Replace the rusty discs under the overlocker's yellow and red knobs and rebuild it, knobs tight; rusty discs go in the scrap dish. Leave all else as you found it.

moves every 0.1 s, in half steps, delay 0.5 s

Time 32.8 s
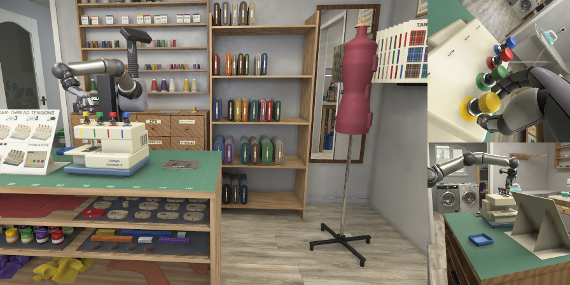C513 R356532563501600500591499459035t513515604i520563605m505563605r492534555e372482631

R502498504500628500500e605554533
R501498502498628501500
R501498502498630501500
R502500499498630501500e551610494
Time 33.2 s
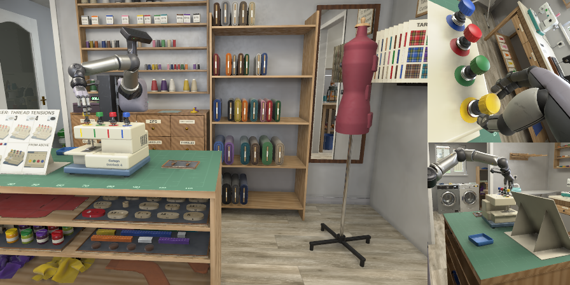C513 R356532564501600500540500408035t513515604i520563605m505563605r492534555e390475638

R500498500498630501500
R498498501500630500500
R498498501498632501500e462574452
R496498502498632501500t499501500i500499500m500499500
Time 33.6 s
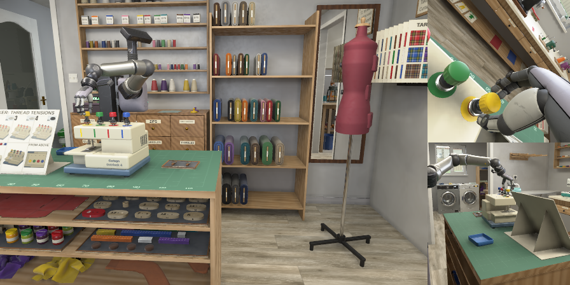C513 R356532564500600501467501406035t513515604i520563605m505563605r492534555e407481644

R497498504499620503500t499505500i500495500m500495500
R497498504500600500500
R498498505500570500500t500504500i500495500m500495500
R498498505500540500500t500504500i500495500m500495500
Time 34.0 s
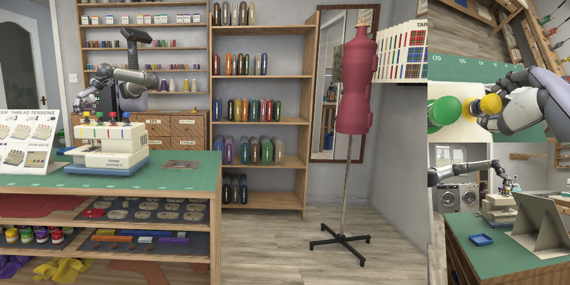C513 R357532564501600501412501453035t513515604i520563605m505563605r492534555e413498642

hold
Rt500501500i500499500m501500500
Rt502516496i499493498m500493497r500500499
Rt503530488i498486495m499486494r500500497
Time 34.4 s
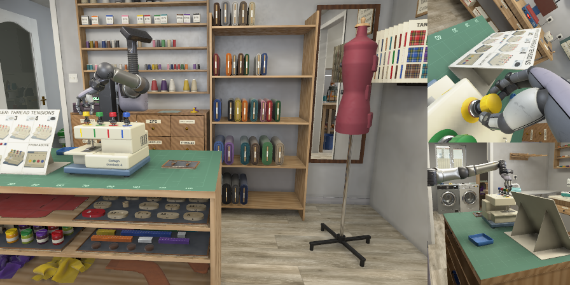C513 R357532563500600500402500518027t512519604i520559605m505559605r492534555e402504633

R502498504500494500500t504534484i498483493m499484492
R500496504500472500500t504531486i498484494m500485493r500500498e530510514
R499496503498442501500t503530487i497484494m500484493r500500498
R499496503497408499500t503526489i497486495m500486494r500500498
R501496502498382501500t502521493i498489497m500489497r500500498e586488557
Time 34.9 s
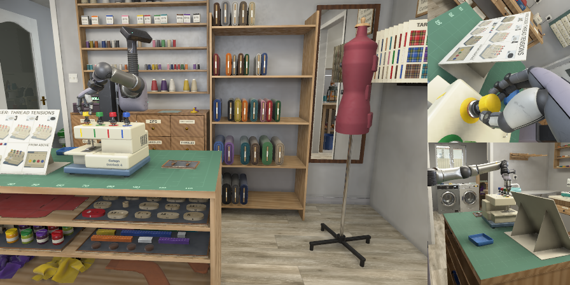C513 R356532564500600500404500530022t513521604i520556605m505556605r492534555e396503631

R500496504500366500500t501517495i498491498m501492498r500500498
R499496503499360503500t501514496i498492498m501492498r500501498e545434551
R499498503499362503500t500510497i499494498m501494497r500501498
R500498504496364502500t500506499i499496499m500496499
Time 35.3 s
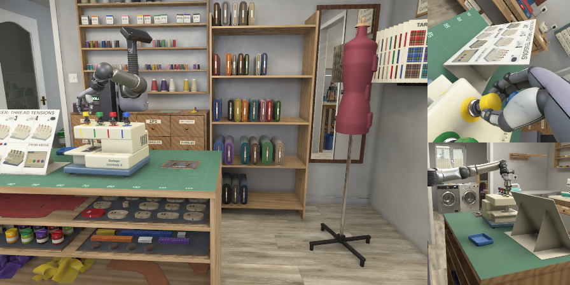C513 R357532564500600500401500516018t513524604i521554605m504555605r492534552e401504633

R500496504498364501500r500501499e438380507
R500496504498362501500t500510497i499494498m500494498
R499498503498360501500t500513496i499492498m500492497e394426474
R499498503497358499500
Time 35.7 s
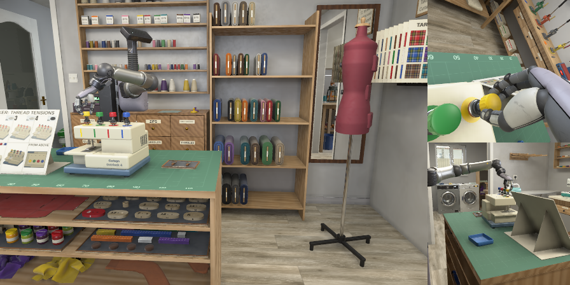C513 R357532564501600501416501446020t513523604i520555605m505556605r492534549e413498642

R499496503497356499500t500516495i499490497m500491496
R501496502497356499500t500518494i499489497m500490496e376510447
R501496502499356498500
R499496503500360500500e393572441
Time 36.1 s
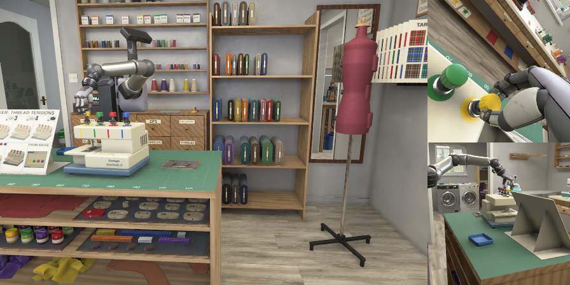C513 R357532564500600501479501402021t513523604i520556605m505556606r492536547e406479644

R500496504500376500500m500491497
R500498504500400500500t499513496i498493498m500494498
R501498506500436500500t499504499i499497499m500498499
Rt499499500i500500499m500501500
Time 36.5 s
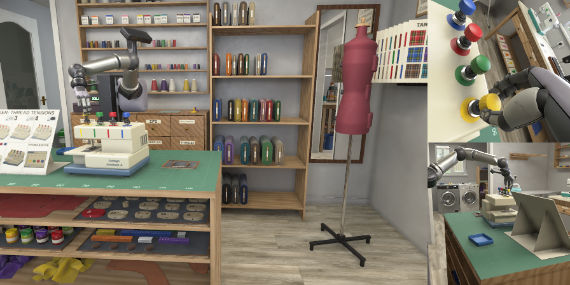C513 R357532564500600500557500418020t514523604i520555605m505555605r492536547e386473638

Rt499497500i500501500m500502500
Rt499496500i500502500m500502500
Rt500495500i500503500m500503499
R502498504t499495500i500506500m500506500r500499503
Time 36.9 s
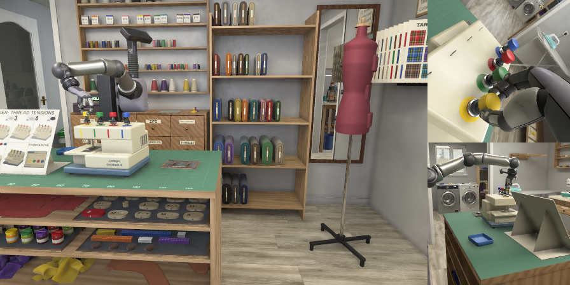C513 R356532563501600500597499477020t514523604i521555606m505555605r492536547e370484630

Rm500505500r500499504
Ri499503500r500499505
R502498504r500499504
R502498504500502500500r500499504
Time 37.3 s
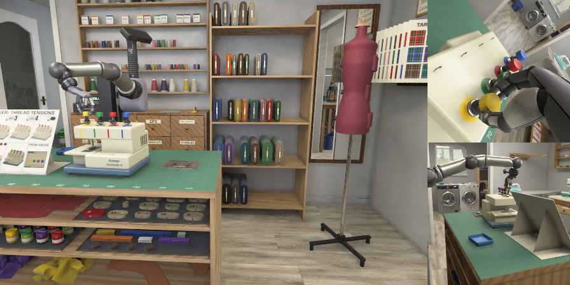C513 R356532564501600500600499490025t514520604i521558606m505558606r492536547e366487629

R502498504500512500500
R502498504500530500500
R502496504500562500500e559460519
R502496504500594500500
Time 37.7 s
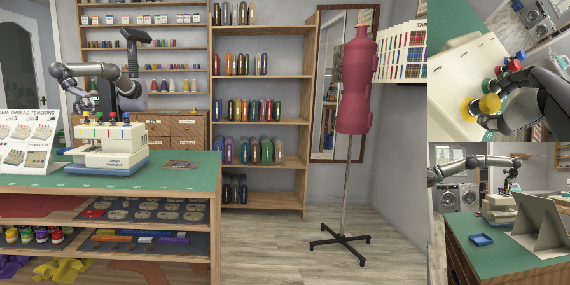C513 R356532564501600500600499490035t513516604i521564606m505563605r492535551e366487629

R504498503501616502500
R505500504501626502500e606458544
R503500505500628500500
R502500504500630500500e612496546
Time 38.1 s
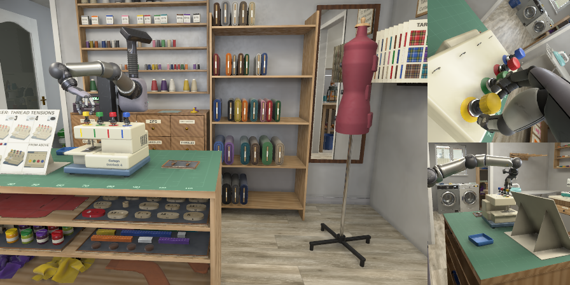C513 R356532564501600500599499484036t513515604i520564605m505564605r492534555e368485629

R502500504500630500500
R502500504500628500500e606542535
R502498504500628500500
R501498502500628500500
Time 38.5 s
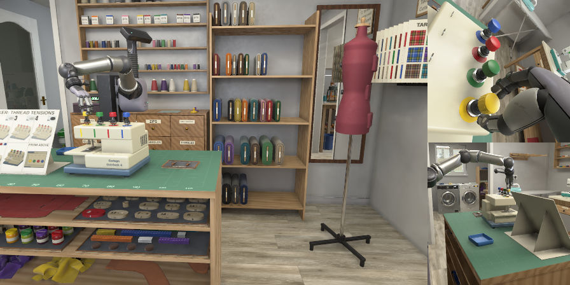C513 R356532564500600500572500431036t513515604i520564605m505564605r492534555e383477635

R500498500498630501500e564602503
R500498500498630501500
R500498500498630501500
R498498501498632501500e477584460
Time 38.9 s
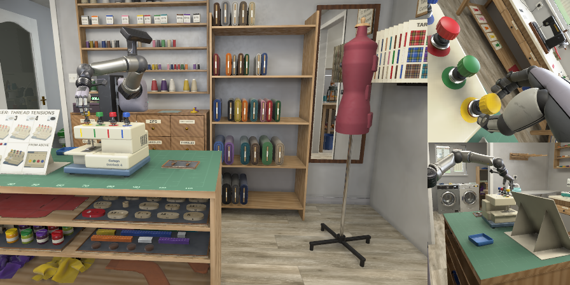C513 R357532564500600501505500400036t513515604i520564605m505564605r492534555e401477642

R496498502498632501500
R497498504499628503500t500504500i500495500m500496500
R497498504499612503500t500505500m500495500
R497496504499590503500i500495500m500495500
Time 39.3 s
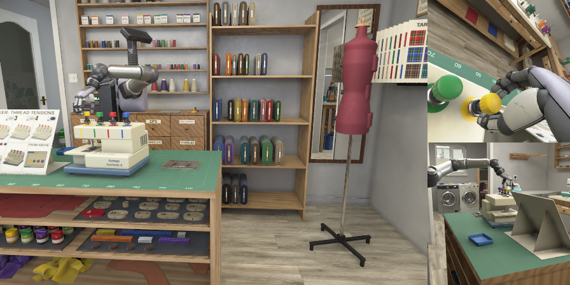C513 R357532564500600501436501423036t513515604i520564605m505564605r492534555e413492644

R498498505500558500500t499504500i500495500m500495500
Rt499503500i500496500m500496500
Rt500504500m500497500
Rt501513497i499493498m500494498r500500499
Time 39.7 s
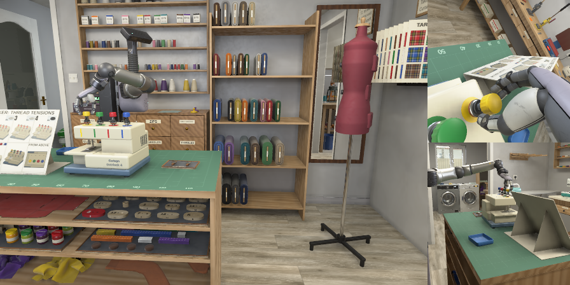C513 R357532564501600500401501488034t513516604i520562605m505563605r492534555e407503637

Rt503528489i498486495m500487494r500500498
Rt504533485i497482493m499484492r500500497
R499498503498486501500t503528488i498485494m499487494
R499496503500462500500t503525490i498486495m500488495r500500498e539514518
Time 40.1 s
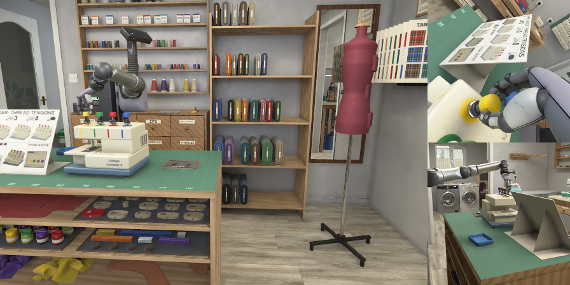C513 R356532564499600500404499528024t513520604i520556606m505557606r492534555e396503631

R500496504500430500500t502522492i499488496m501490496r500500498
R501496502500396500500t501519493i498490497m501492497r500500498
R501496502498374501500t501516495i498491498m500493498r500500498e581476557
R502496504498364501500t501513496i498493498m500494498r500500498
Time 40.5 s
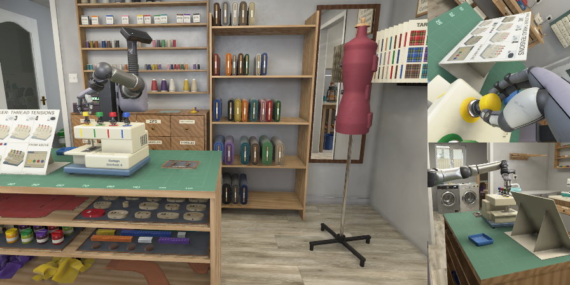C513 R357532564500600500404500529019t513523604i520555605m505555605r492534553e396503631

R500496504498362501500t501511497m500495498r500501498e533422546
R499496503498362501500t501510497i499493498r500501498
R499496503498362501500t501512497i499492498m501494498e463388515
R500496504496362502500t501516495i499490497m501493497r500501499
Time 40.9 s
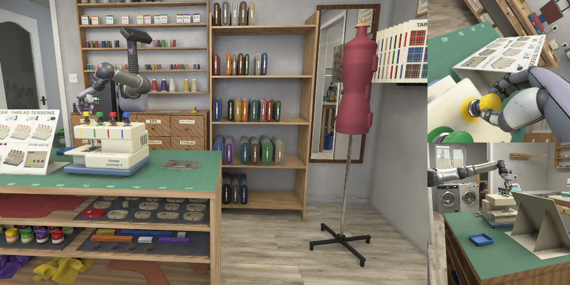C513 R357532564501600500400501496019t513523604i520555605m505555605r492534551e406504635

R499496503496360502500t501520493i499488496m500491496
R499496503496358502500r500501499e388432471
R499496503498358501500
R501496502498358501500t501520493m500490496
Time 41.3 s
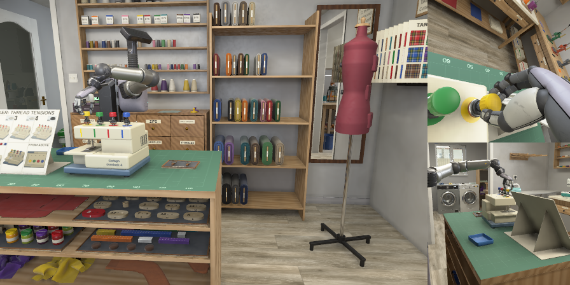C513 R357532564501600501433501425020t513523604i520556605m504556605r492535548e413493644

R501496502497358499500e380520447
R501496502499356498500t501519494m500491497
R500496504500366500500
R500496504500386500500t500518494i497490497m500493497
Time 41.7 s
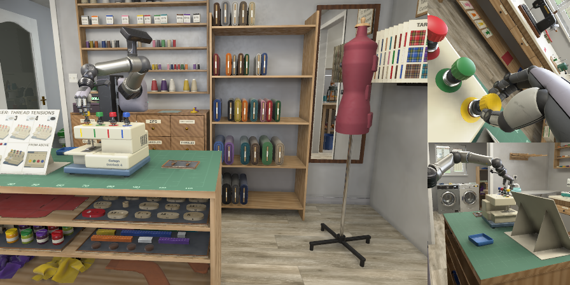C513 R357532564500600501507501400019t513523604i521555605m505555605r492536547e400476643

R500496504500416500500t500510497i498495498m500496498
R500496504500450500500t500501500i500499500m500499500
Rt499498500i501500500m500501500
Rt499497500i501501500m500502500
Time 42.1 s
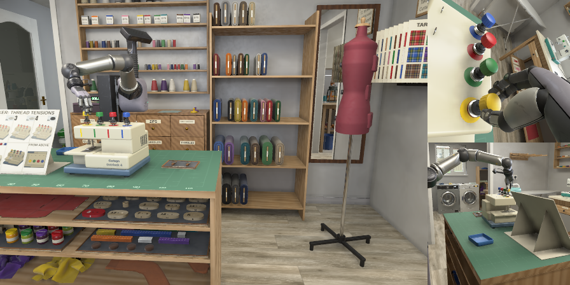C513 R357532564500600500578500438019t514523604i521555605m505555605r492536547e380476635

Rt499496500i500503500m500503500
Rt499494500i500506500m500506500r500499502
Ri499505500m501506500r500499504
Rm501504500r500498505
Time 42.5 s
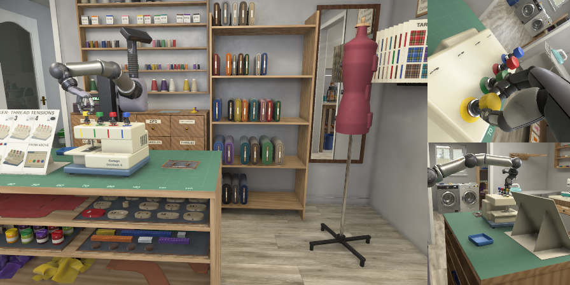C513 R356532563501600500599499487021t515523604i520557605m504556605r492536547e366485629

Rr500499505
Rr500499505
R502498504500506500500
R502498504500518500500
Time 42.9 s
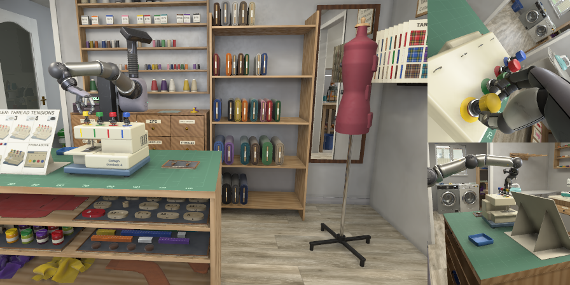C513 R356532564501600500600499490029t514518604i521560605m504560605r492536547e365486629

R502498504500542500500e540470513
R504498503501576502500
R504498503501604502500
R505498504501622502500e604448543
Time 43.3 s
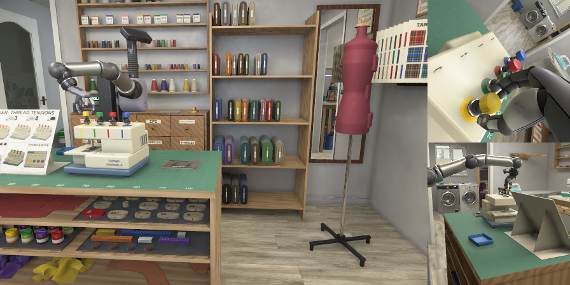C513 R356532564501600500600499490036t513515604i520563605m505564605r492534554e365486629

R503498505500628500500
R503500505500628500500
R502500504500628500500e613502543
R502500504501628502500
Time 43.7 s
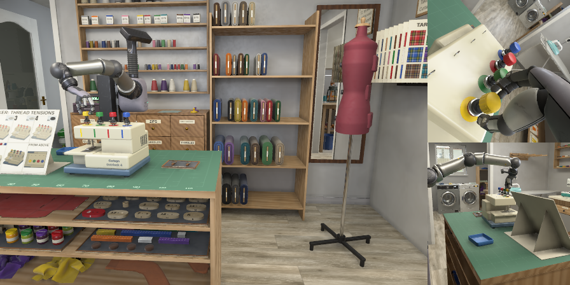C513 R356532563501600500595499470036t513515604i520563605m505564605r492533555e370482631

R502498504501628502500
R502498504498628501500e598574523
R501498502498630501500
R500500500498630501500
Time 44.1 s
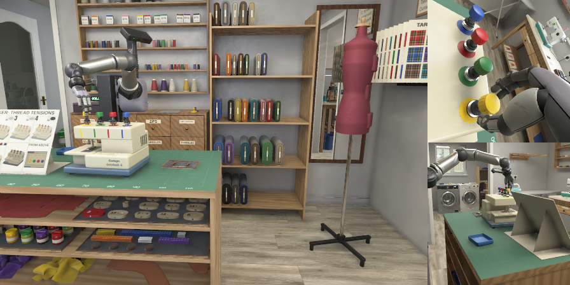C513 R356531564501600500551500414036t513515604i520563605m505564605r492533555e388474638

R500500500498630501500e531612482
R498498501498630501500
R498498501498632501500
R496498502498632501500e436552443
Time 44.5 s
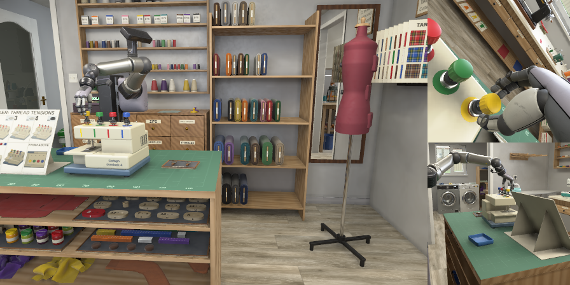C513 R357532564500600501479501402036t513515604i520563605m505564605r492533555e406479644

R497498504499624503500t500505500i500495500m500495500
R497498504499606503500
R498496505498578501500i500495500m500495500
Rt499504500i500495500m500495500
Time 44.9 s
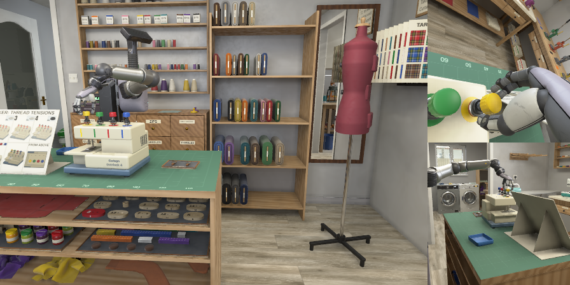C513 R357532564500600501418501442036t513515604i520563605m505564605r492533555e413497642

R500498504500518500500m500496500
Rt500499500i500499500m500499500
Rt501513497i499493498m500494497r500500499
R501498502499500498500t503527490i498486495m499487494r500500498
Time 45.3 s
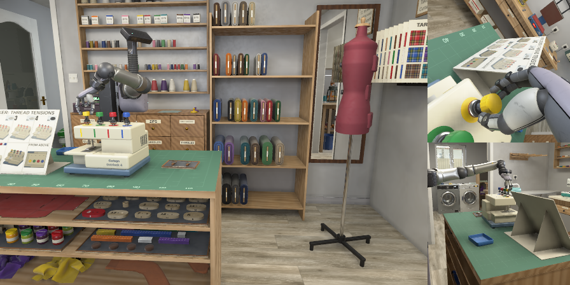C513 R357532564500600500401500510029t513518604i520560605m505560605r492534555e402504633

Rt504536483i497482493m499483492r500500497
Rt504533485m499485493
R500498504500498500500t504531486m500484493r500500498
R500496504500478500500t504527489i497484495m501486495r500500498
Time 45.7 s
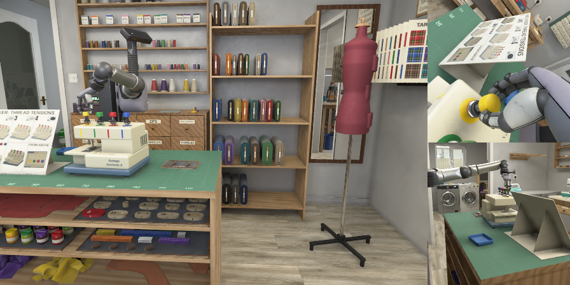C513 R356532564499600500404499529024t513520604i521556606m505556606r492534555e396503631

R500496504500450500500t503523491i498487496m501488496r500500498
R502498504499414498500t502519494i498489497m501491497r500500498e579506543
R501498502500386500500t501514496i499491497m500493497r500500498
R501498502498368501500t500510497i499493498m500495498r500501498e574468556
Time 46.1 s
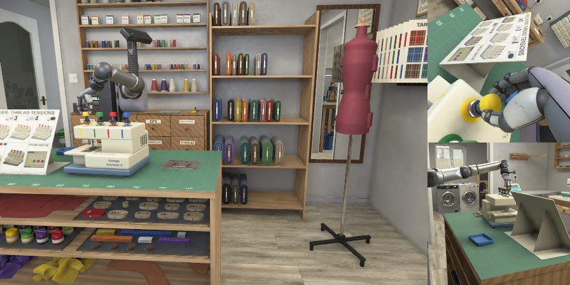C513 R357532564500600500404500529019t512524604i520555605m504555604r492534553e396503631

R502498504498362501500t500507499i499495499m500497499r500501498
R500498504498362501500t500508498i499494499m501496499e519408542
R500498504498364501500t501512497i499493498m501494498r500501499
R500498504496362502500i499491498
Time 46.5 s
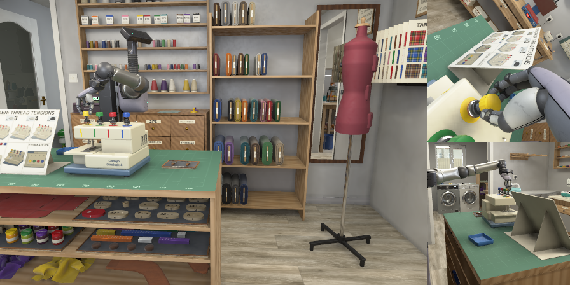C513 R357532564500600500400500505019t513523604i520555605m505555605r492534550e403503634

R500498504496362502500t501512497r500501499e414390495
R500498504498360501500t501513497
R499498503498358501500t501512497e380448465
R501498502497356499500
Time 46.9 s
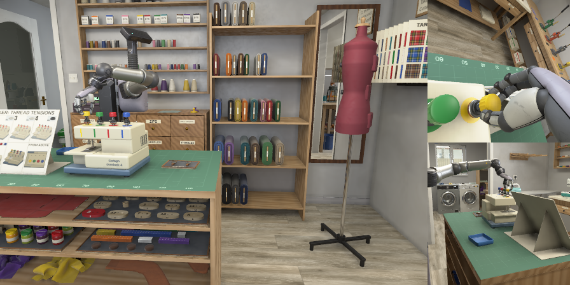C513 R357532564501600501425501434021t513522604i520556606m505555605r492535548e413494643

R499498503499356498500t500509497i499493498m500495498
R499498503499356498500t500508498i499494498e382538442
R499498503499358498500m500496499e393570438
R500498504499374498500t500511497i498493498m500495498
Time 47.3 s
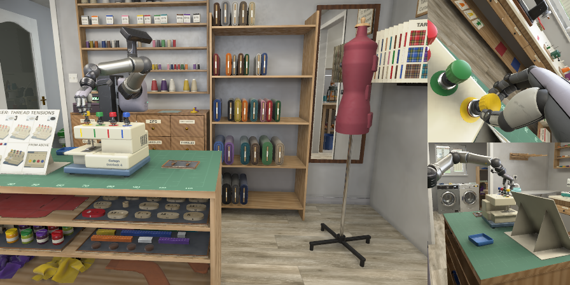C513 R357532564500600501495501400020t513523604i520556606m505555605r492536547e402476644

R500498504500396500500t500512497
R501498506502430499500t499505499i499497499m500498499
Rt500499500i501500500m500501500
Rt500497500i501501500m500502500
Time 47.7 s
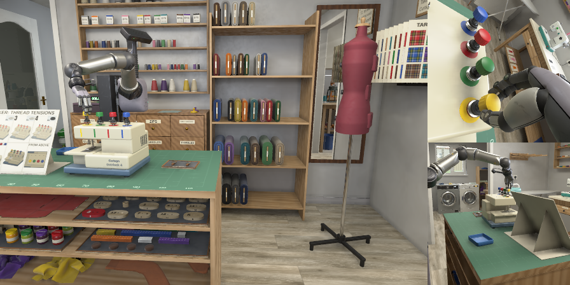C513 R357532564500600500570500429021t513522604i521555606m506555605r492536547e382474637

Rt500496500i500502500m500503500
Rt500495500i500504500m500504500
Rt499495500i499506500m500506500r500499503
Rr500498505
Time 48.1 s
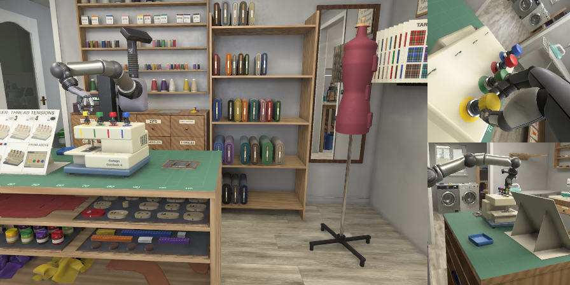C513 R356532563500600500599500484021t514523604i520557606m506556605r492536547e368485629

Ri499502500r500498505
Rr500499505
Rr500500504
R502498504498510501500
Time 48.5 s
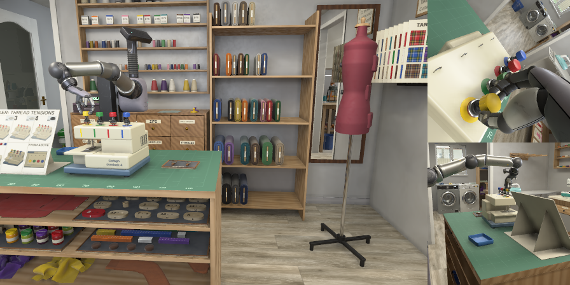C513 R356532564500600500600500490028t514518604i521560606m506559605r492536547e366487629

R501498502498524501500
R501496502500556500500
R502496504500590500500e577450527
R505498504500614500500
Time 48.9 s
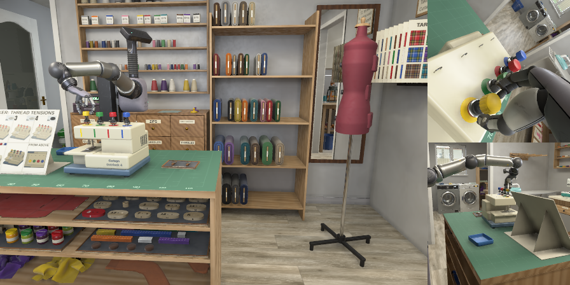C513 R356532564500600500600500490036t513515604i520564606m506564605r492533552e366487629

R505498504500624500500
R505500504500628500500e607470546
R502500504500628500500
R500500504500628500500e612512541
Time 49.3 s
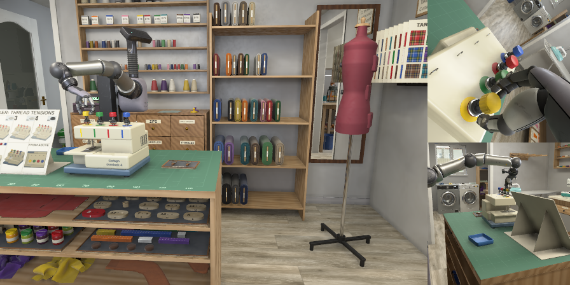C513 R356532564500600500597500477036t513515604i520564606m506564605r492534555e369483630

R500500504500628500500
R502498504500630500500e602560528
R501498502500630500500
R501498502500630500500e573604507
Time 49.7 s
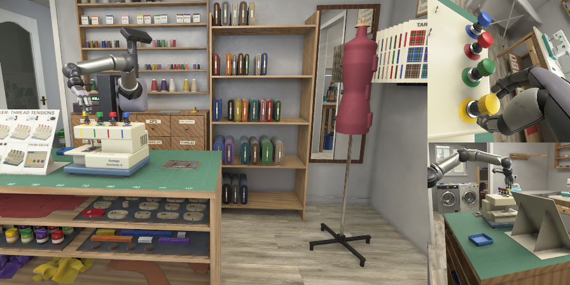C513 R357531564501600500561500421036t513515604i520564606m506564605r492534555e386475637

R502500499498628501500
R500500500498630501500
R498498501498630501500e485590463
R496496502498632501500
